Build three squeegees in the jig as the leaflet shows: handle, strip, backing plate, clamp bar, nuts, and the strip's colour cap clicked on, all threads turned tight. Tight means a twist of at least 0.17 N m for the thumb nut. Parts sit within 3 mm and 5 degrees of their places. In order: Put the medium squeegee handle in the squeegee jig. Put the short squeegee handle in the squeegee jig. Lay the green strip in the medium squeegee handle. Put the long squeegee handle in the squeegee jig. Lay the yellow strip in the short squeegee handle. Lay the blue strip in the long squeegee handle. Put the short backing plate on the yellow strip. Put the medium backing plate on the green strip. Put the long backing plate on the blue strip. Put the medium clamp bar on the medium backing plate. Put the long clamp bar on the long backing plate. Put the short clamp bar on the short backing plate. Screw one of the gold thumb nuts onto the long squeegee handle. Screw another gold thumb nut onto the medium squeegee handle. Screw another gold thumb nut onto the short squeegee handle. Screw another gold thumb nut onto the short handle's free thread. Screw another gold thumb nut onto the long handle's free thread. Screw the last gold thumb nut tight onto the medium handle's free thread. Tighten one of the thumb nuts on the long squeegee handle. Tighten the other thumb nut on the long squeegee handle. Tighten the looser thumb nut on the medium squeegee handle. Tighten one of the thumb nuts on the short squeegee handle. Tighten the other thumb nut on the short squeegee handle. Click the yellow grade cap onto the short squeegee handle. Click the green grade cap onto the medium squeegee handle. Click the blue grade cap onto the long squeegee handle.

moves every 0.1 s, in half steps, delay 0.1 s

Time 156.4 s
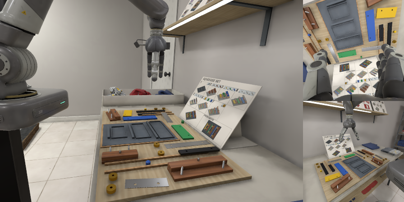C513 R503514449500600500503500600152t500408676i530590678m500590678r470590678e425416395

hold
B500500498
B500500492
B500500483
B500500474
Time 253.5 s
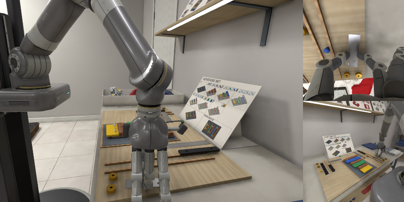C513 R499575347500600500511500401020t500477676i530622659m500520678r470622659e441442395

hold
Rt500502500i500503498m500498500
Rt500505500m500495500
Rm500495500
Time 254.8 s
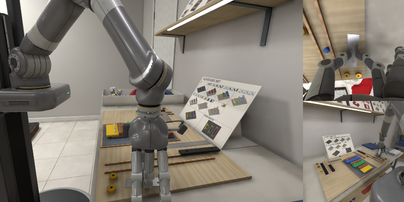C513 R499575347500600500511500401010t500482676i530618662m500516678r470618663e441442395

Ri500492505r500492505
Ri500492505r500492505
Ri500492505r500492505
Ri500492505r500492505
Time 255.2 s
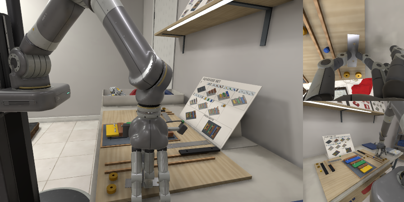C513 R499575347500600500511500401010t500482676i530608669m500516678r470608669e441442395

R500498500i500492505r500492505
R500490500i500492504r500494503
R500476500
R500454500
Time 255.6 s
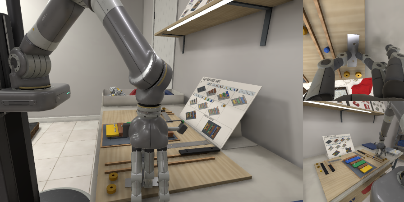C513 R499575347500600500511500401010t500482676i530599675m500516678r470599675e441442395

R496440508500494500500i500498501r500498501
R483440532500480500500
R469454559501464502500
R460476578501452502500
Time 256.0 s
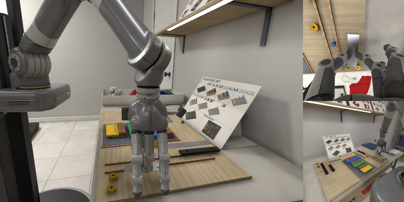C513 R497563350501600500518500402010t500482676i530595676m500516678r470596676e435434399

R456494586500444500500
R454500590500442500500
R452498591500442503500
R454500590500444503500
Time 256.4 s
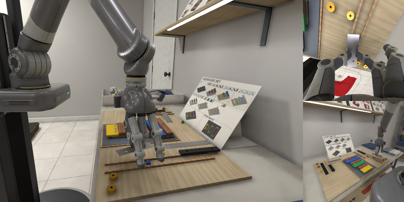C513 R488560368501600500556499417010t500482676i530595676m500516678r470596676e424424406

R454500590501444502500
R453500588501442502500
R453500588501442502500
R454500590501444502500
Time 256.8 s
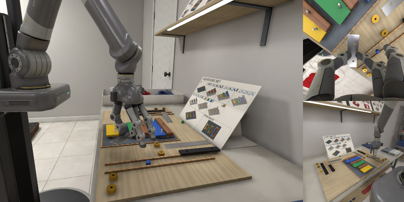C513 R477560388501600499586499450010t500482676i530595676m500516678r470596676e415418412

R454500590500444500500
R454500590500444500500
R456500589501444502500
R458500582501448502500
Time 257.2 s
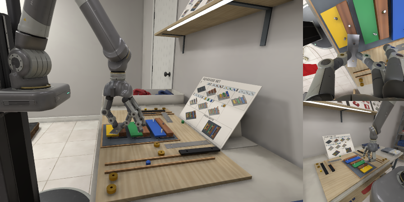C513 R467560409501600499600499492010t500482676i530595676m500516678r470596676e406413418

R464502570501456502500
R476512545503472500500
R490520520503488500500
R496514505501496502500
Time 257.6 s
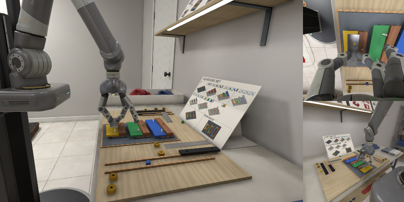C513 R459561424501600499597499525010t500482676i530595676m500516678r470596676e401411421

hold
hold
R502500499
hold
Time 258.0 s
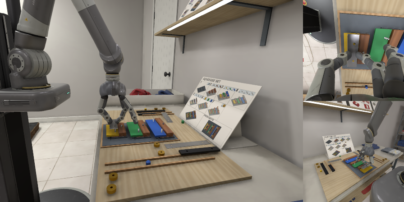C513 R458563424501600500596499527010t500482676i530595676m500516678r470596676e403412421

hold
hold
hold
hold
R503504500501500502500
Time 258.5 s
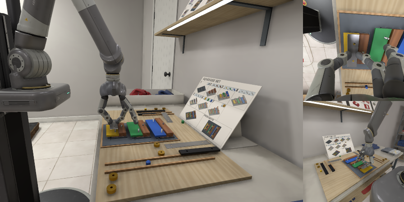C513 R459563424501600500596499527010t500482676i530595676m500516678r470596676e403412421

R503508500
R503510500501500502500
R500510500
R500510500
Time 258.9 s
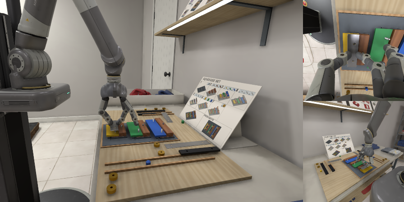C513 R459565424499600501596500527010t500482676i530595676m500516678r470596676e405413421

R500510500
R500506500
hold
hold
